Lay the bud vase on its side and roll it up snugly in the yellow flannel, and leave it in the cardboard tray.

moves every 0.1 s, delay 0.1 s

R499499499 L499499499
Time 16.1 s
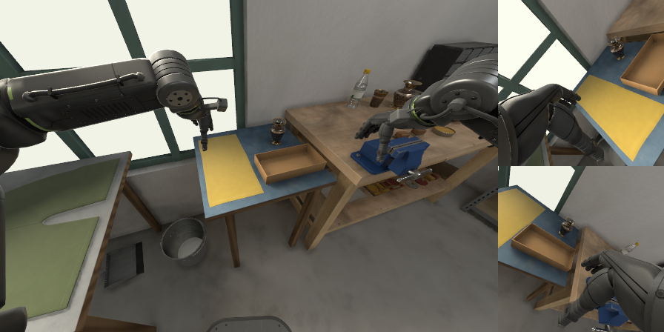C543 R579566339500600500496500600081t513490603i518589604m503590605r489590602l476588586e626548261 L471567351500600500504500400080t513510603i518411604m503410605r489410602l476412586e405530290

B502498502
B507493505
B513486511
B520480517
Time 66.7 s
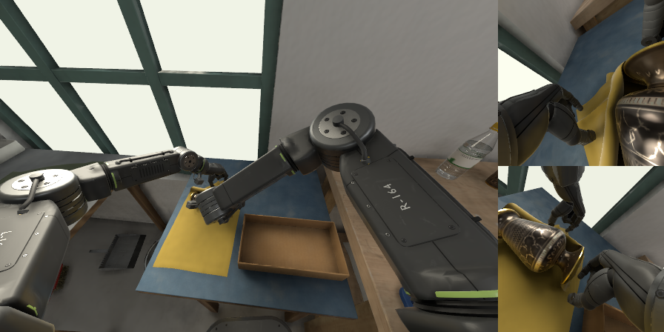C543 R485626328500600500535500594018t513518605i513560605m505536562r492534555l482533550e542542311 L470632363500600500420500441025t513487605i513435605m505464562r492466556l482467550e407566295

R499496498501512500500
hold
hold
hold
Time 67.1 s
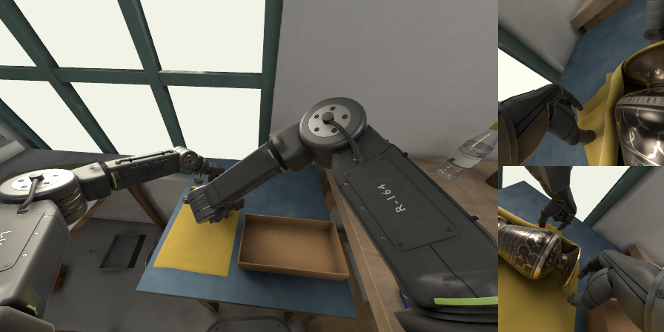C543 R485625327500600500547500588018t513517605i513560605m505536562r492534555l482533550e537539309 L470632363500600500420500441025t513487605i513435605m505464562r492466556l482467550e407566295

hold
R500504500
R499508501
R499511502
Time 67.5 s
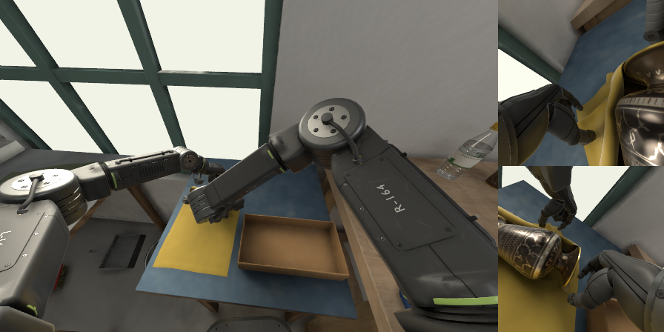C543 R485626327500600500547500588018t513517605i513560605m505536562r492534555l482533550e536539309 L470632363500600500420500441025t513487605i513435605m505464562r492466556l482467550e407566295

R498510503500500500500e499513502
R498509502e499514502
R498509501
R498508501500500500500
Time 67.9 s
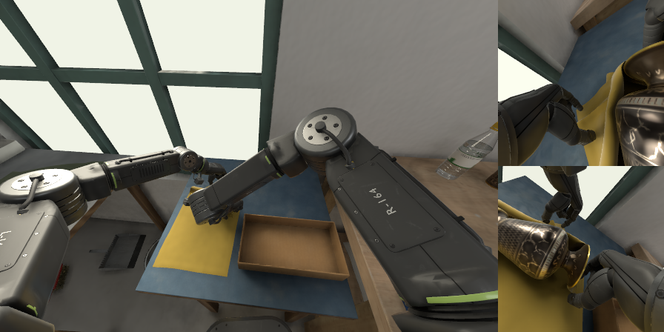C543 R484630329500600500547500588018t513517605i513560605m505536562r492534555l482533550e535543310 L470632363500600500420500441025t513487605i513435605m505464562r492466556l482467550e407566295

R498508500
hold
hold
hold
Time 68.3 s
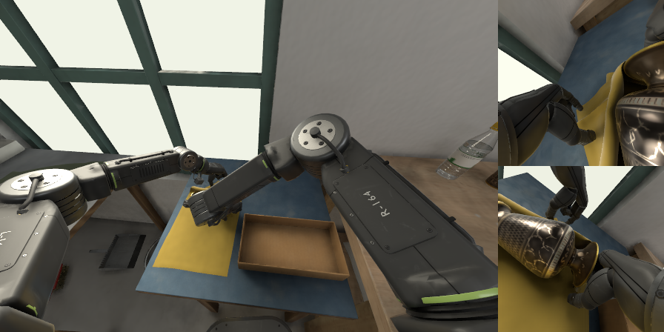C543 R483632329500600500547500588018t513517605i513560605m505536562r492534555l482533550e534546310 L470632363500600500420500441025t513487605i513435605m505464562r492466556l482467550e407565295

Rt500504500i500497500
Rt500506500i500495500
Rt500506500i500495500
Rt500506500i500495500
Rt500505500i500495500
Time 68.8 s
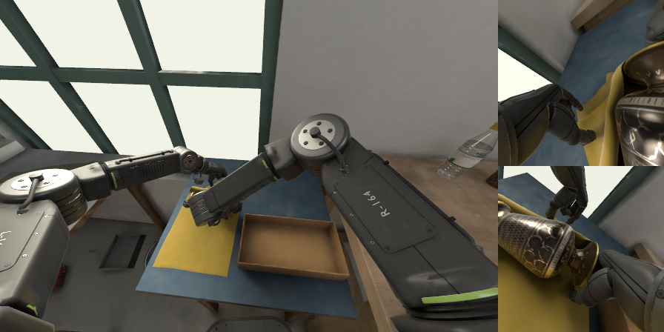C543 R483632329500600500547500588010t513523605i513556606m505536562r492534555l482533550e534546310 L470632363500600500420500441025t513487605i513435605m505464562r492466556l482467550e407566295

Rt500505500i500494500
Rt500506500i500494500
Rt500506500i501494500
Rt500506500i501494500
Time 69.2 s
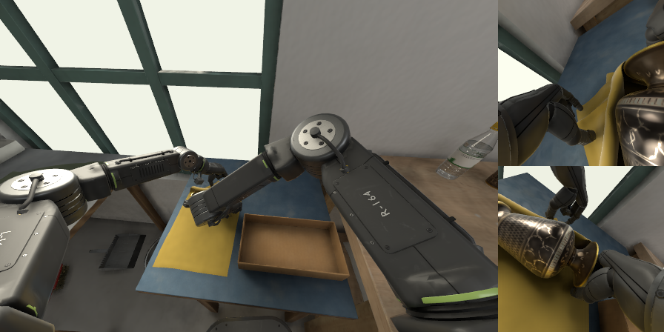C543 R483632329500600500547500588001t513529605i513549606m505536562r492534555l482533550e534546310 L470632363500600500420500441025t513487605i513435605m505464562r492466556l482467550e407566295

Rt500506499i501494499
Rt500507500i501493499
Rt500507499i501493498
Rt500508499
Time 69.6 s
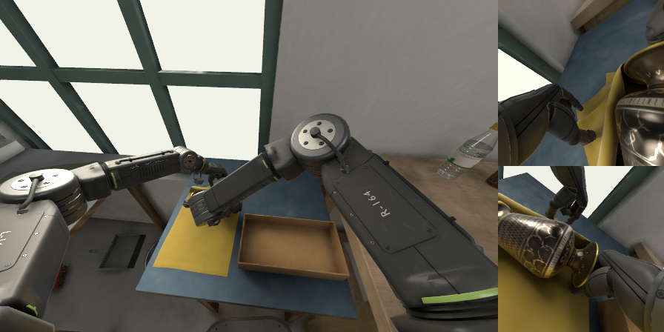C543 R483632329500600500547500588000t513533606i514547606m505536562r492534555l482533550e534546310 L470632363500600500420500441025t513487605i513435605m505464562r492466556l482467550e407566295

Rt500510497i501490497
Rt501517494i502484494m500500498r500500498l500500498
Rm500500497l501500498
Rt501515495i502486495r500500498
Rm500500497r500500498l501501498
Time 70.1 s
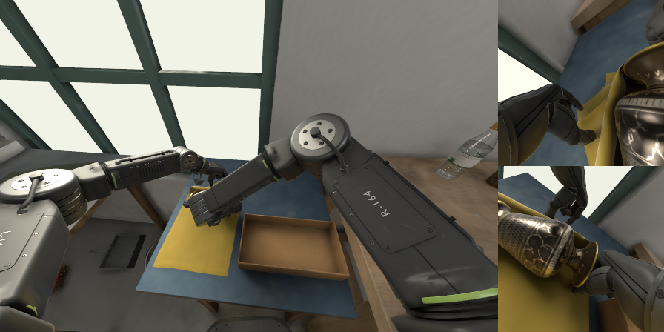C543 R483632329500600500547500588000t512534606i513546606m505536560r492534554l482533549e534546310 L470632363500600500420500441025t513487605i513435605m505464562r492466556l482467550e407566295

Rr500500498
Rm500500497r500500498l500500498
Rr500500498l500500498
Rm500500497r500500498
Rr500500498l500500498
Rr500501498l500501498 L501501499
Rm500501499 L501502499
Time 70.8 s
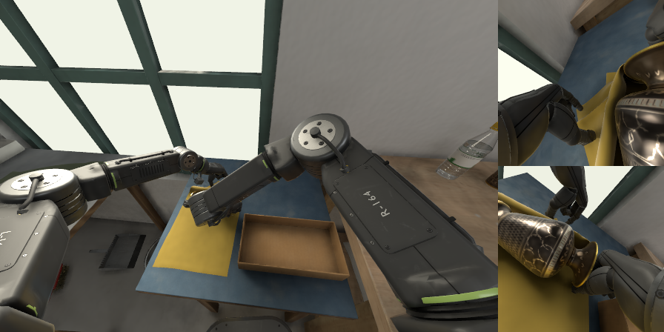C543 R483632329500600500547500588000t512534606i513546606m505537555r492534550l482533545e534546310 L470632363500600500420500441025t513487605i513435605m505464562r492466556l482467550e407566295

L501503499
Rr500501499 L501504499
L501504499
L501504499
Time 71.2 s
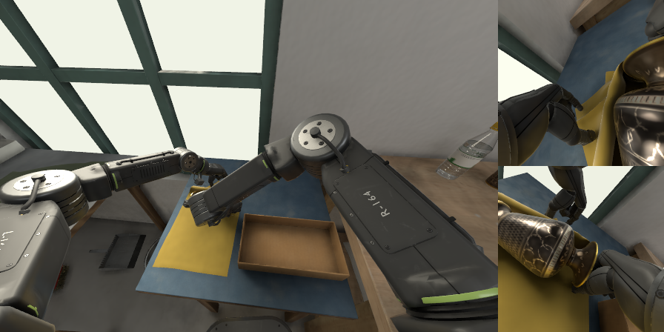C543 R483632329500600500547500588000t512534606i513546606m505537554r492535548l482534543e534546310 L470633363500600500420500441025t513487605i513435605m505464562r492466556l482467550e407566295

hold
L500504499t500496500i500502501
Rm500500499 Lt500494500i500504501
Rt502516495i503485495l500501500 Li500505500
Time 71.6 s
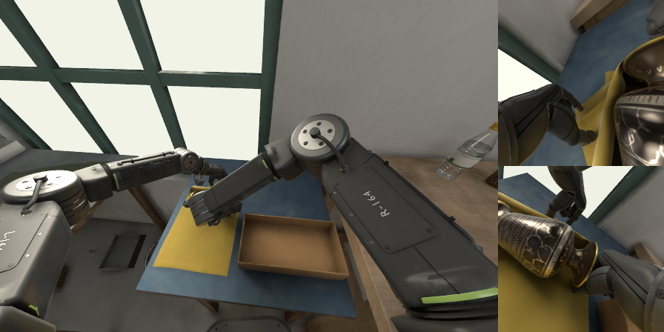C543 R483632329500600500547500588000t512534606i513546606m505538554r492536548l482534543e534546310 L470633364500600500419500441024t512487605i512436605m505464562r492466556l482467550e407567295

L500503498t500495500i500506500
Rt502517495 Lt500495500i500507500
Ri501485494 Lt500495500
Rt500518494i500484494r500500499l500500499 Lt501495500i501508500
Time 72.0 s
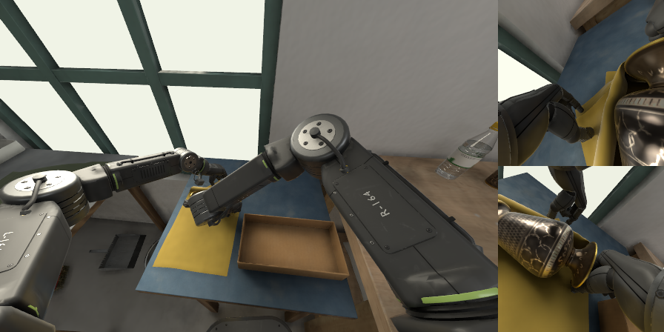C543 R483632329500600500547500588000t514534606i516546606m505537553r492536548l482535543e534546310 L470633364501600500419501441017t512481605i512439606m505464562r492466556l482467550e407567295

Lt500494500i501508500
Rt500518494 Li501509499
Ri499483493 Lt500495499i501509499
Lt500495499i501509499
